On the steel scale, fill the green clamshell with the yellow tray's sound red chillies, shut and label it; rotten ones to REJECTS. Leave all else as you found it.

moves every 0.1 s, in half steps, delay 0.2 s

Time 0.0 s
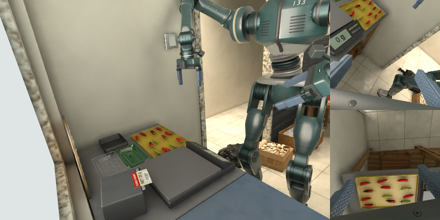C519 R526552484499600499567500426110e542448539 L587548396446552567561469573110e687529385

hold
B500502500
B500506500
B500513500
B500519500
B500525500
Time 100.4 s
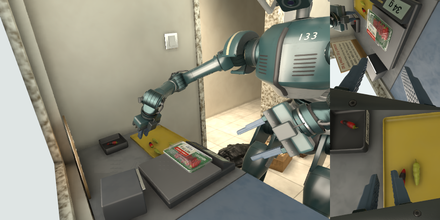C519 R471595441468585542581501559022e512548490 L546568361430557543531579447060e649555304

R528516489
R510506497501506498500
R503500500
hold
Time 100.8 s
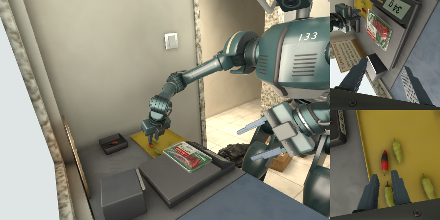C519 R476597439474585545587500550022e511548487 L546568361430557543531579447060e649555304

R499502502500500500504
R491512516e500490513
R485524531500498500500e501484526
R481532536e503488527
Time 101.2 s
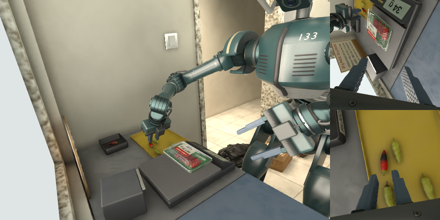C519 R475599441474585545587500550026e511547487 L546568361430557543531579447060e649555304

R483536533
R487534525
R490528517
R494516508
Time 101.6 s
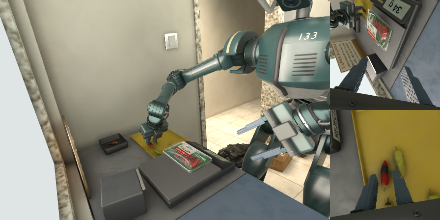C519 R472606447473585545586500551026e511546492 L546568361430557543531579447060e649555304

hold
hold
hold
R501500498498500499485
hold
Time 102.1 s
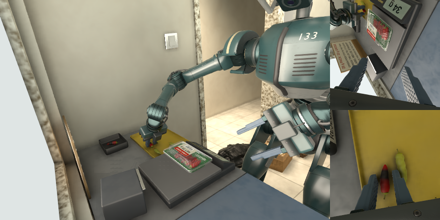C519 R471607447473585545586500551026e512547492 L546568361430557543531579447060e649555304

R500500500500500500500
hold
hold
R500500500500500500497
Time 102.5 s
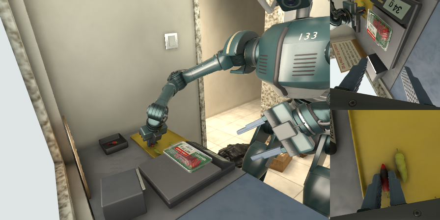C519 R471608447474586544586500551013e512547492 L546568361430557543531579447060e649555304

R498480499500494500500
R497444498500484500500
R476430502500470500500
R441446509500456500500
R412470515500446500500
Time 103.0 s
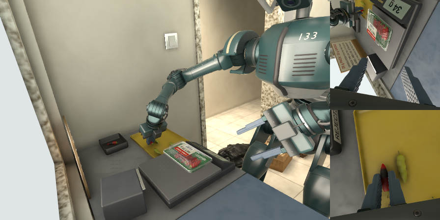C519 R469598447469586541580500560013e511543495 L546568361430557543531579447060e649555304

R399486515500442500500
R401492514500442500500
R401496514499444502500
R399496515499442502500
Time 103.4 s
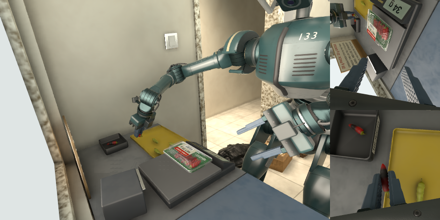C519 R453594450457586528555500584013e512538501 L546568361430557543531579447060e649555304

R402498512499442502500
R410500511499446502500
R424508509499454502500
R449510505499468502500
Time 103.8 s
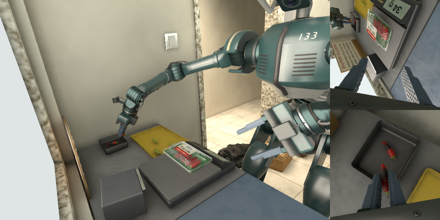C519 R430594453448585506512500599013e512536502 L546568361430557543531579447060e649555304

R476506502500484500500
hold
hold
hold
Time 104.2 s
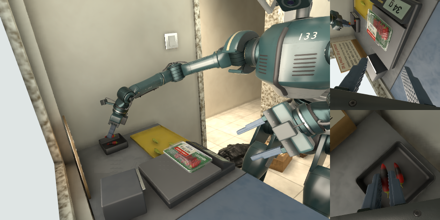C519 R423595454448585498497500600013e511537500 L546568361430557543531579447060e649555304

hold
hold
R501502498
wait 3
R500528500
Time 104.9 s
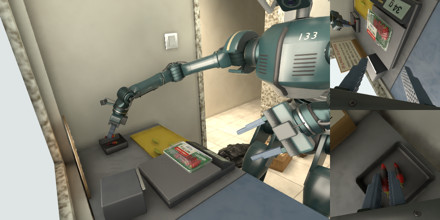C519 R424595454448585498497500600013e511537500 L546568361430557543531579447060e649555304

R500552500
R502560501
R500548500
R500530500
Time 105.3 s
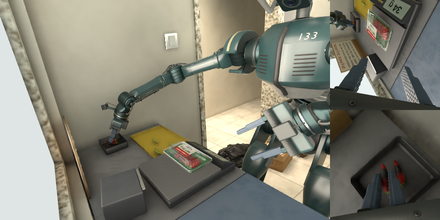C519 R424603454448586498497500600013e512540498 L546568361430557543531579447060e649555304

hold
R500500500
hold
hold
hold
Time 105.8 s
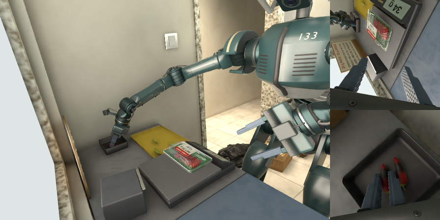C519 R424607454448585498497500600013e512542497 L546568361430557543531579447060e649555304

R500498500
hold
hold
hold
R500500500500500500509
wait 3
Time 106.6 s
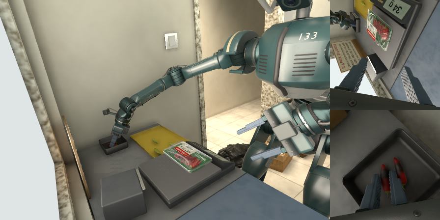C519 R424607454448585498497500600022e512541497 L546568361430557543531579447060e649555304

R500480500
R500446500
R513420502
R539410504e512456551
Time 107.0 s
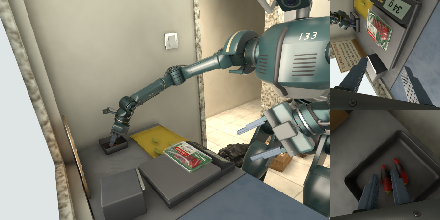C519 R424602454448585498497500600022e512540498 L546568361430557543531579447060e649555304

R561418508
R571434508
R568452508
R561462508
